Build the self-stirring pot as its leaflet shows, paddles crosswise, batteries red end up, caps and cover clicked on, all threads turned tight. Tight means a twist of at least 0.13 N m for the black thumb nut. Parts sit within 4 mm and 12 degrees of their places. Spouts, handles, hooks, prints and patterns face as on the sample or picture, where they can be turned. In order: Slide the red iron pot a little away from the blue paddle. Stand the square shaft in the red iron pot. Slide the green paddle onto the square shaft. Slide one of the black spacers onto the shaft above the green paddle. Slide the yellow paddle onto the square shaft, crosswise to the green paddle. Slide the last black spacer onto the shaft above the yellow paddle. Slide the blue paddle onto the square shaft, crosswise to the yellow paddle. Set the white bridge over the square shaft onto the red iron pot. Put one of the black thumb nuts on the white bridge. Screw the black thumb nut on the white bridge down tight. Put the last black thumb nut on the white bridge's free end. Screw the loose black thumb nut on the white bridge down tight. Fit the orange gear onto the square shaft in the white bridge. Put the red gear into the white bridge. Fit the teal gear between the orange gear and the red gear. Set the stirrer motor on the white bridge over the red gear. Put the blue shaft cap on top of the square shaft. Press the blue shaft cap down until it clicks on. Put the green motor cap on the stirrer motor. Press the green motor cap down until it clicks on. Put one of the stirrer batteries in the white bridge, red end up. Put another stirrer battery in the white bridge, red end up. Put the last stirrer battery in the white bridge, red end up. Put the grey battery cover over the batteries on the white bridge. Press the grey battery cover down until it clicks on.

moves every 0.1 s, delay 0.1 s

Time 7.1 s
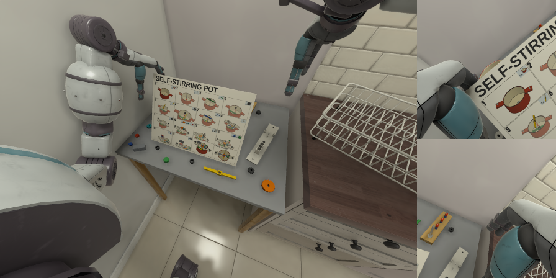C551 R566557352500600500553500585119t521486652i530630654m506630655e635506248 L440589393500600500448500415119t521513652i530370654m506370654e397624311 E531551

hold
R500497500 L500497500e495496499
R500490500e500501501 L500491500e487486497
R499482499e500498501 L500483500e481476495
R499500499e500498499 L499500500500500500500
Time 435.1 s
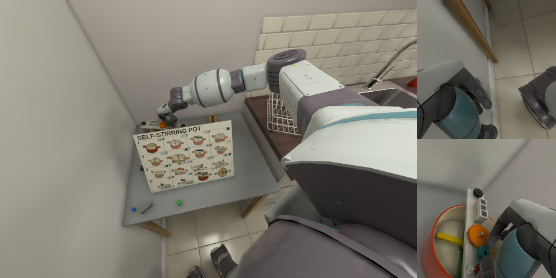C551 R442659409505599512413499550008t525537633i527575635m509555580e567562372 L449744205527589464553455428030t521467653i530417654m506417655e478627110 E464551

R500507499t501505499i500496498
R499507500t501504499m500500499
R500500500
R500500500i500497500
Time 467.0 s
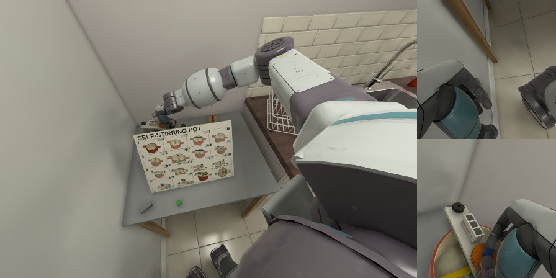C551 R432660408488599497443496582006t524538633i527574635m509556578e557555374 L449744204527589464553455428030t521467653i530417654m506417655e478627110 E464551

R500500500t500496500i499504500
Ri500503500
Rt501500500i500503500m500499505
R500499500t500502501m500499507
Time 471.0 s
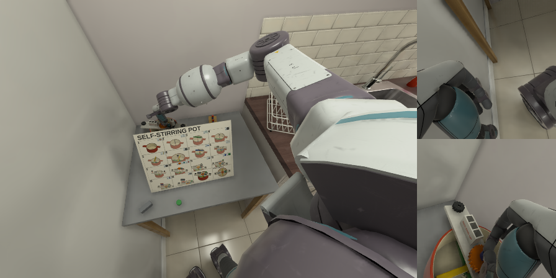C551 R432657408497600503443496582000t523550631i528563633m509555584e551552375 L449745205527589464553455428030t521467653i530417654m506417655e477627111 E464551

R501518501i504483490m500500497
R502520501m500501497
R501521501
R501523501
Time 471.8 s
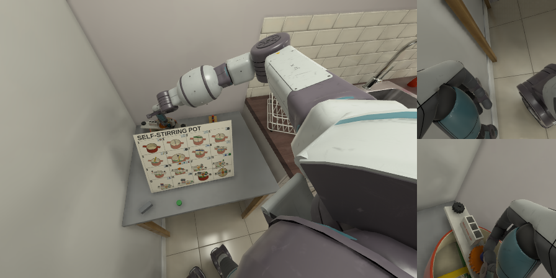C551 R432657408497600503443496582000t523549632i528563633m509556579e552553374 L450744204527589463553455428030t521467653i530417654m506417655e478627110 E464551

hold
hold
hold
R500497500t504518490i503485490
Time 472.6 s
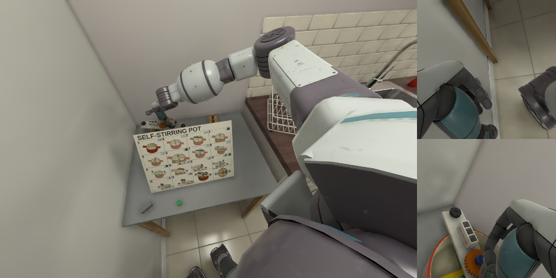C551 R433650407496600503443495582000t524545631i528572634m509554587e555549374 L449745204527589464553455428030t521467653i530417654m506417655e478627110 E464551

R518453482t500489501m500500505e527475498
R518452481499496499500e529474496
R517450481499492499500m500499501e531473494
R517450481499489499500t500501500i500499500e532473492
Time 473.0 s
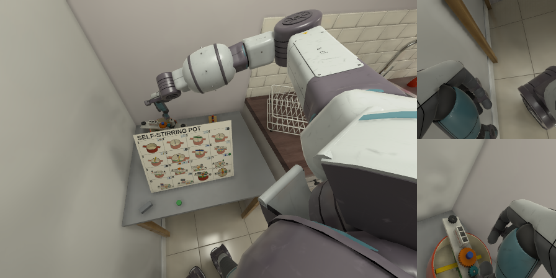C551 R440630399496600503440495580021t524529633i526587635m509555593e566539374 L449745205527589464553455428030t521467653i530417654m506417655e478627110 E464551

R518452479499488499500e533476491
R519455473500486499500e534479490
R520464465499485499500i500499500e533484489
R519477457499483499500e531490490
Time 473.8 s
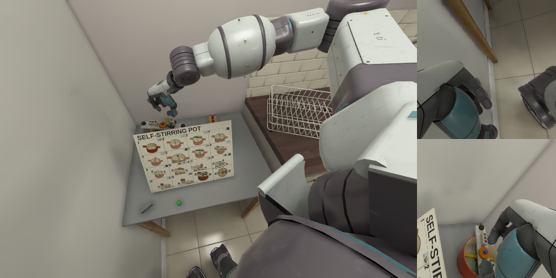C551 R454606369496600503412496548019t524531633i526586635m508554593e591527366 L449745204527589464553455428030t521467653i530417654m506417655e478627110 E464551

R512515448499481500500e510505496
R511517448499481500500
R511519449499481499500
R510521451499481499500
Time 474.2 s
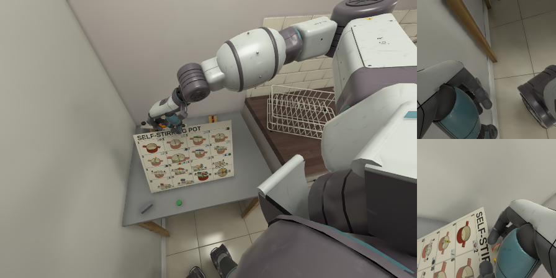C551 R459613347496600502403496523019t524531633i526585635m508554593e596529364 L449745204527589463553455428030t521467653i530417654m506417655e478627110 E464551

R509527453499481500500e493508502
R507535456499481500500
R505540460499482500500
R504546464499483499500
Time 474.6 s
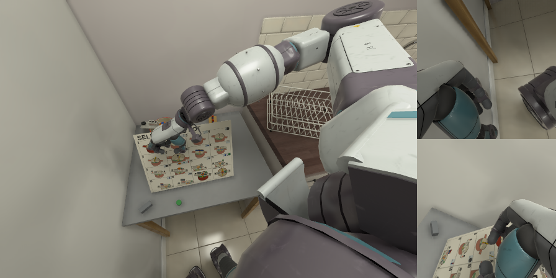C551 R462625329496600501400496496019t524531633i526585635m508554593e594533366 L449745205527589464553455428030t521467653i530417654m506417655e477627111 E464551

R503547468499484500500e477520510
R502548472499486500500e475522509
R501550473500487500500e474526508
R500550474500489500500e475531506
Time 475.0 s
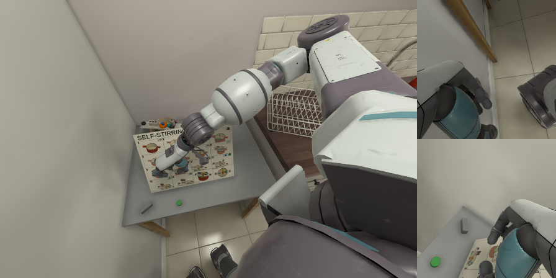C551 R464644315497600500403497475019t524531633i526585635m508554593e585542369 L449745204527589463553455428030t521467653i530417654m506417655e478627110 E464551

R501550474500491500500e478536503
R501547476e485541500
R501540479
R501531484
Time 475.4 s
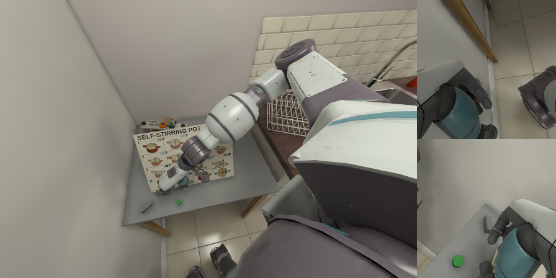C551 R463665306498600500407498464019t524531633i526585635m508554593e575556371 L449745205527589464553455428030t521467653i530417654m506417655e478627111 E464551

R501520489
R500510495500500501500
hold
hold
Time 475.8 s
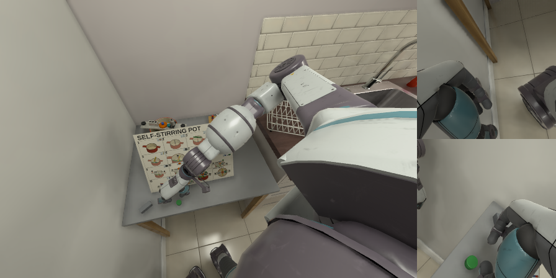C551 R463672302497600500407497464019t524531633i526585635m508554593e574567370 L449745205527589464553455428030t521467653i530417654m506417655e478627111 E464551

hold
R502510499
R504519498499500500500
R504526497
R503526498
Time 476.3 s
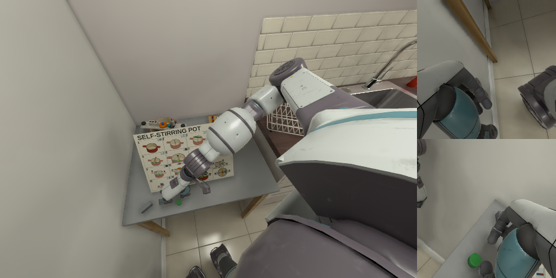C551 R464676301497600499407497464019t524531633i526585635m508554593e574570369 L449745204527589463553455428030t521467653i530417654m506417655e478627111 E464551

R501522499
R500514499
R500507500
hold
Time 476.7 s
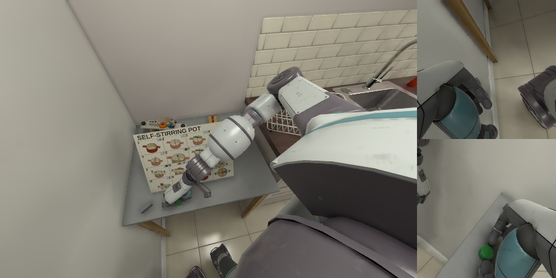C551 R465685301497600499407497464019t524531633i526585635m508554593e574576367 L449745204527589464553455428030t521467653i530417654m506417655e478627111 E464551

hold
hold
Rt500503500i500496500
Rt500504500i500495500
Rt500504500i500495500
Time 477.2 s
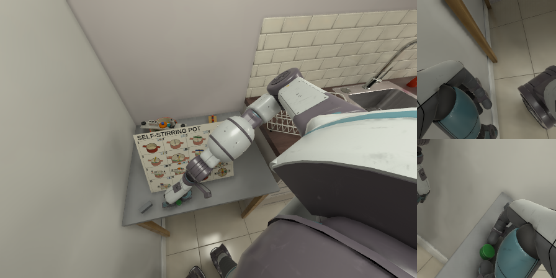C551 R465685301497600499407497464018t524531633i526584635m508554593e574576367 L449745205527589464553455428030t521467653i530417654m506417655e478627111 E464551

Rt500503500i500495500
Ri500495500
Rt500502500i501495500
Rt500499499i500499499
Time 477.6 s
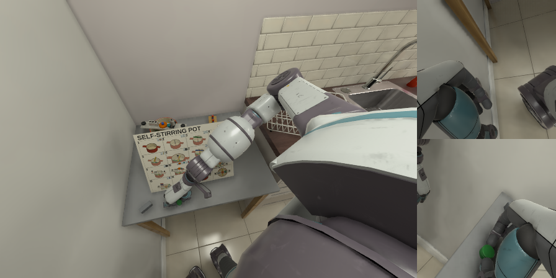C551 R465685301497600499407497464010t524535633i526578636m508554593e574576367 L449745205527589464553455428030t521467653i530417654m506417655e478627111 E464551

Rt501502498i501498498m500500498
Rt501505498i501495498m500499496
Rt501506498i501495498
R500495501t501506499i501493498m500500496
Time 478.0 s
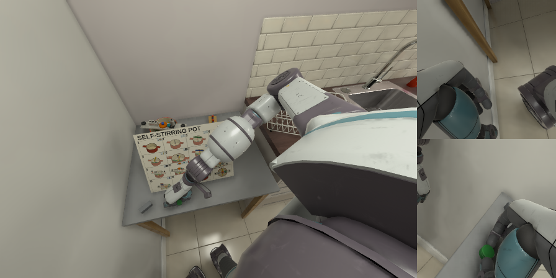C551 R465685301497600499407497464009t524536632i527577635m508554591e574576367 L449745204527589464553455428030t521467653i530417654m506417655e478627111 E464551

R500487502m500500496
R499475507t500506498m500500496e499476507
R499464512t500507498m500500496
R499455518500500499500m501500496
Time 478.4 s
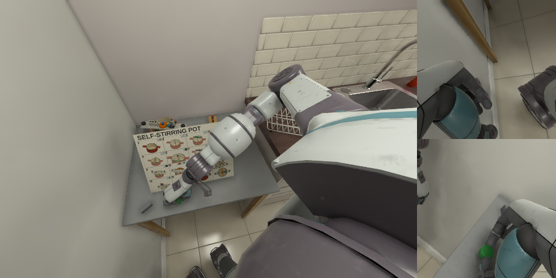C551 R465680302497600499407496464008t524536633i527576635m508554586e574572368 L449745204527589464553455428030t521467653i530417654m506417655e478627110 E464551

R500449520
R499446521i501493497m500500497
R499446521500501499500e515454500
R499446522500502499500m500501498e522464496
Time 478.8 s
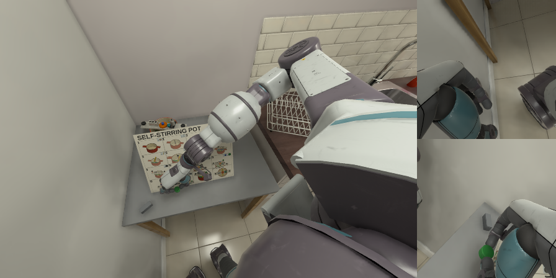C551 R465660309497600499407497465008t524537633i527576635m509554582e577552371 L449745204527589464553455428030t521467653i530417654m506417655e478627110 E464551

R500446522e524469493
R500446522500502500500m500502499e521467493
R499445522500502500500
R498449525500502499500e520475491
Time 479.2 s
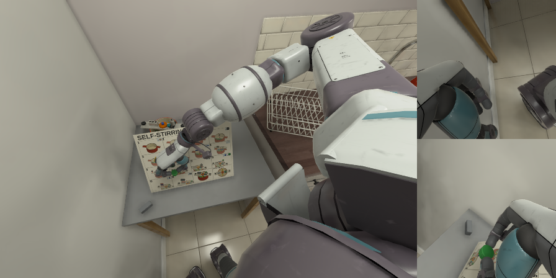C551 R465637319497600499406497467008t524537633i527576635m509555579e587538368 L449745204527589464553455428030t521467653i530417654m506417655e478627110 E464551

R497452533500502499500e522486490
R497460541500503500500
R496469547499503500500
R495475553500503500500
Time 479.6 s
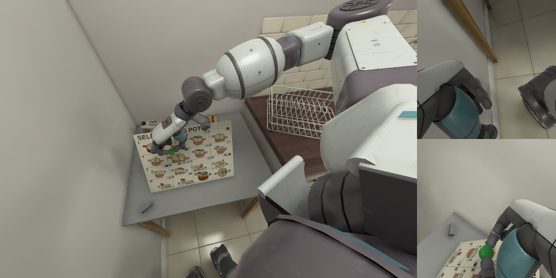C551 R464618331497600499405497470009t524537633i527576635m509556579e596530364 L449745204527589463553455428030t521467653i530417654m506417655e478627111 E464551

R494482555500503499500e503495498
R494487556e500497500
R494489557500502500500e496498502
R494495558500503500500e493501504
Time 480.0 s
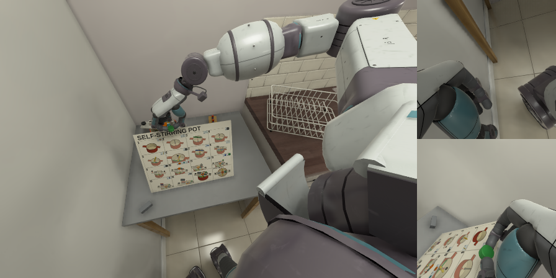C551 R462609354497600499404497474009t524537633i527576635m509556579e598529363 L449745205527589464553455428030t521467653i530417654m506417655e477627111 E464551

R493500558501503500500e488503506
R490508555501503500500e483505507
R488521551501503500500e479510509
R486532545e475514511
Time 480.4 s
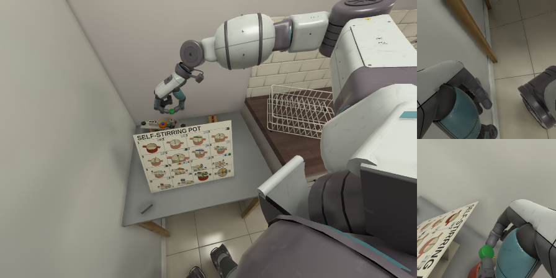C551 R459609377497600498403497477009t524537633i527576635m509556579e593530365 L449745204527589464553455428030t521467653i530417654m506417655e478627110 E464551

R485542539501502500500e473518511
R485545535501502500500e472520510
R485545532501502500500e472522509
R486548527e472525508
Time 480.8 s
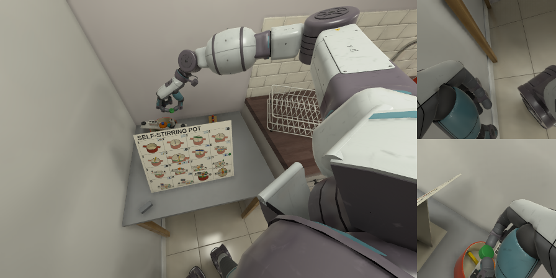C551 R454623394497600498402497480009t524537633i527576635m509556579e582537370 L449745205527589464553455428030t521467653i530417654m506417655e478627110 E464551

R486547524501501500500e473526506
R488536521e478521504
R492527515e483516502
R496518508
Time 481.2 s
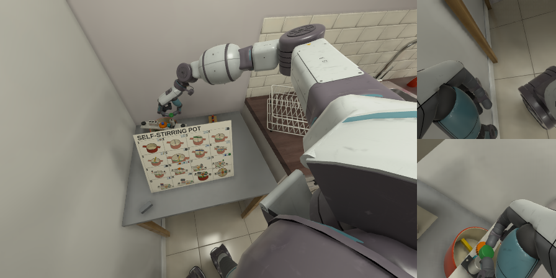C551 R448641405497600498402497481009t524537633i527576635m509556579e571547372 L449745204527589464553455428030t521467653i530417654m506417655e478627110 E464551

hold
hold
R500501499
hold
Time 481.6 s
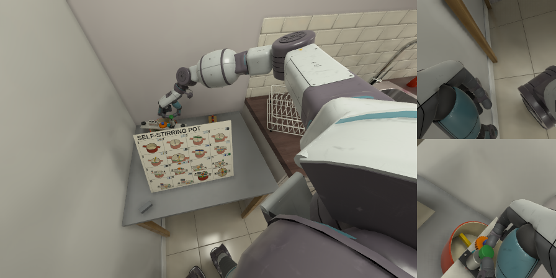C551 R447646407497600499402497481009t524537633i527576635m509556579e568550373 L449745205527589464553455428030t521467653i530417654m506417655e478627111 E464551

R499502500500500501500
R499503500500500502500t502507498m500500499
R499505500499500502500
R499505500499500503500
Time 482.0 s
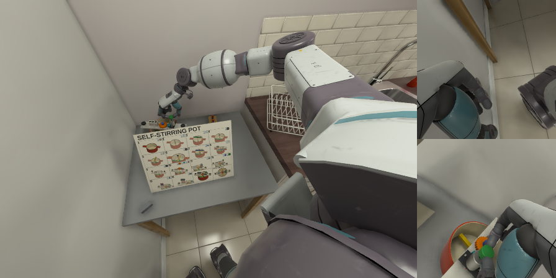C551 R447646407496600499402496481009t524537633i527576635m509556579e568551373 L449745204527589464553455428030t521467653i530417654m506417655e478627111 E464551

R499505500
R500505500
R500505500
R500506500
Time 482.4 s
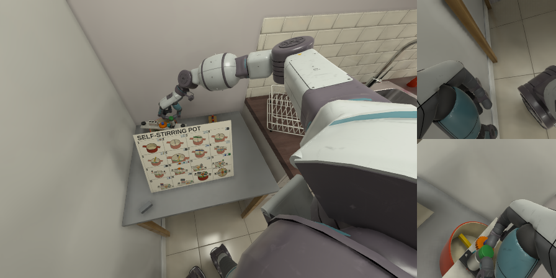C551 R446648407493600498402493481009t525537633i527576635m509556578e569554373 L449745204527589464553455428030t521467653i530417654m506417655e478627110 E464551

R500504500
hold
hold
hold
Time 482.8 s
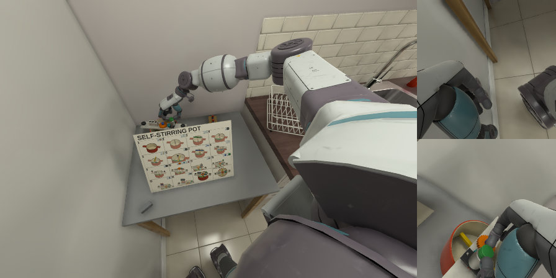C551 R446650407493600498402493481009t525537633i527576635m509556578e568555373 L449745205527589464553455428030t521467653i530417654m506417655e478627111 E464551

hold
Rt500503499i500497499
Rt501500500i500499500
Rt500499500i500501500
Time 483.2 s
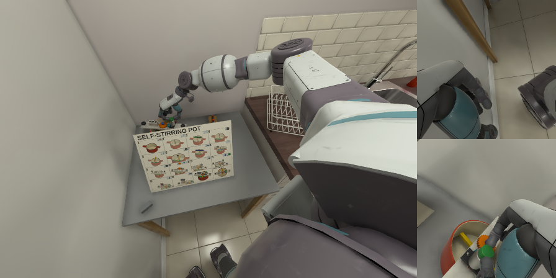C551 R446650407493600498402493481009t525536633i526576636m509556578e568555373 L449745205527589464553455428030t521467653i530417654m506417655e478627111 E464551

hold
Rt500499500i500501500
Rt500498500
Rt500495500i500504499
Rt500495500i500505499
